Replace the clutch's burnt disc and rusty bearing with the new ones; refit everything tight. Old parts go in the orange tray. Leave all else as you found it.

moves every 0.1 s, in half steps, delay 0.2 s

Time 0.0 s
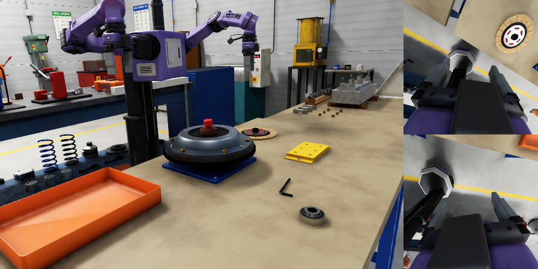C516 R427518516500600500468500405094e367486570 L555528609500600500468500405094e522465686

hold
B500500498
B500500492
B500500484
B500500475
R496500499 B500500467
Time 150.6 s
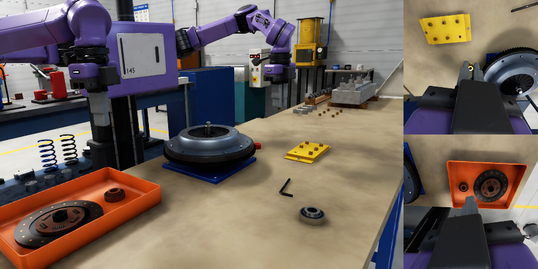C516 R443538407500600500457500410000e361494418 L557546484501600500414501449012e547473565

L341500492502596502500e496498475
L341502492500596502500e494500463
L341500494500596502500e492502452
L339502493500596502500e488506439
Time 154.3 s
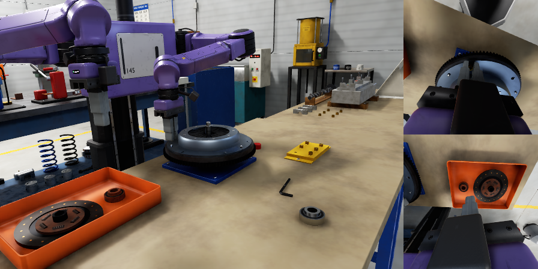C516 R443538407500600500457500410000e361494418 L472570480500600500553500585012e536498531

L500502500500500500510
hold
hold
hold
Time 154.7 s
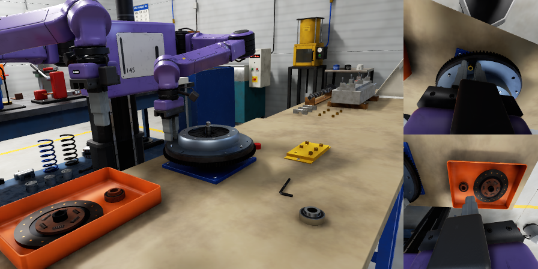C516 R443538407500600500457500410000e361494418 L472570480500600500553500585022e536498531

L500498502
L500490502
L502476500
L506450501500500500503
L512426502e506452511
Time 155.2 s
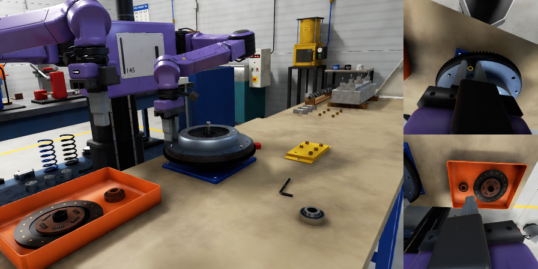C516 R443538407500600500456500410000e361494418 L472569480500600500553500585022e537497531

L526406504e512442524
L543402507e520446540
L571426510e529462558
L599460513e536486573
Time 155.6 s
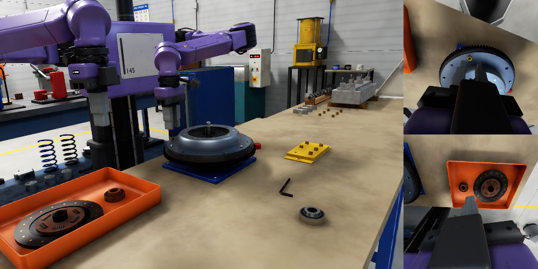C516 R443538407500600500456500410000e361495418 L475556480500600500553500585025e539487536

L625488517e542512588
L643504520e540524598
L649520521e534532599
L649532521e525536591
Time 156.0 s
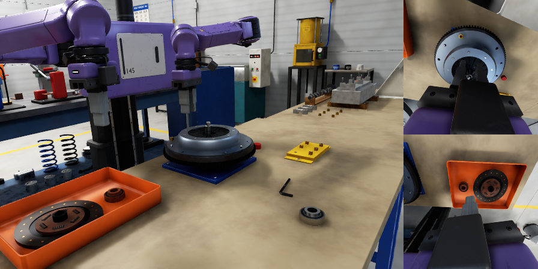C516 R443538407500600500456500410000e361494418 L490548482500600500553501585025e544486546

L647542521e517538580
L647548519e513536569
Re500500500 L647554521e507538558
L647554521e502534547
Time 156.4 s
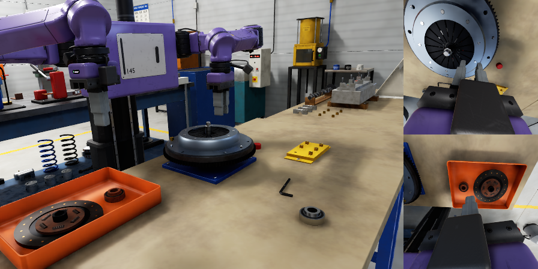C516 R443538407500600500456500410000e361495418 L520554486499600500553501585025e550494566

L647554521e500534536
L645554518e498532522
L645554518e498528514
L643554518e498526500
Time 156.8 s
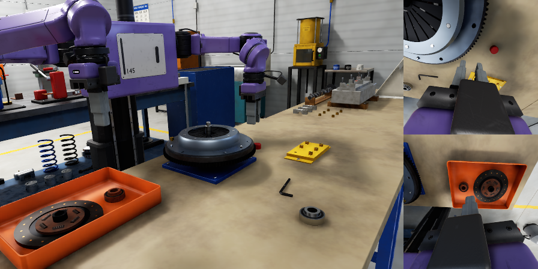C516 R443538407500600500456500410000e361494418 L546564490499600500553500585025e550500574

L637552517e498524488
L625546515e497524479
L596534510e495522481
L564524507e497514483
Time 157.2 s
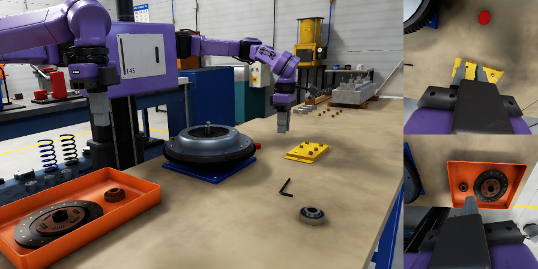C516 R443538407500600500456500410000e361495418 L572573494499600500553500585025e550505572

L530512501
hold
L502500498
hold
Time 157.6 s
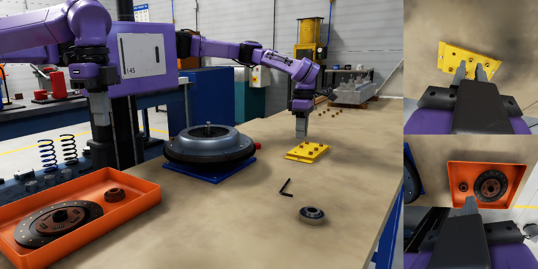C516 R443538407500600500457500410000e361494418 L583577495499600500553500585025e549506570

hold
L498526500
L498548500
L498554500
L500540500
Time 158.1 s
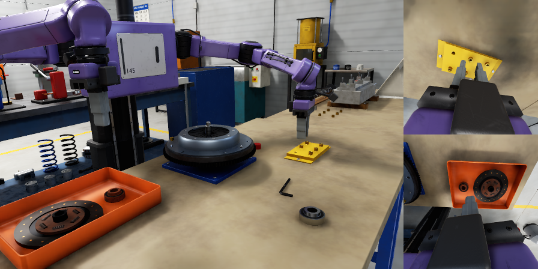C516 R443538407500600500457500410000e361494418 L583580495500600500553500585025e549508569

L500522500
L500510502500500498475
hold
hold
